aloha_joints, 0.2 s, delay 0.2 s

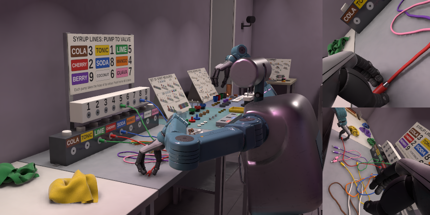R joints 112 77 -40 95 123 -101 -16, 424 -368 288, 9 17 -98, 57 80 19, 24, tips 15 27 124, 24 67 125, 6 66 125. L joints 99 71 -80 138 53 -90 77, 486 293 15, 0 7 -100, -98 -21 -2, 25, tips 15 -27 124, 23 -66 125, 6 -67 125. Torso joints 152. Base. Camera -174 1508 520, 44 -88 -18, -89 -45 0
[1.736, 1.234, -1.392, 2.408, 0.933, -1.572, 1.336, 0.26, 0.015, -0.027, 0.124, 0.023, -0.066, 0.125, 0.006, -0.067, 0.125, 1.951, 1.336, -0.694, 1.654, 2.148, -1.764, -0.279, 0.25, 0.015, 0.027, 0.124, 0.024, 0.067, 0.125, 0.006, 0.066, 0.125, 0.152, 0.000, 0.000, 0.000]

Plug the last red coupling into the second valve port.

[1.730, 1.235, -1.395, 2.406, 0.927, -1.567, 1.337, 0.15, 0.015, -0.032, 0.124, 0.023, -0.061, 0.125, 0.006, -0.062, 0.125, 1.952, 1.333, -0.695, 1.652, 2.146, -1.765, -0.278, 0.25, 0.015, 0.027, 0.124, 0.023, 0.066, 0.126, 0.006, 0.067, 0.126, 0.152, 0.000, 0.000, 0.000]
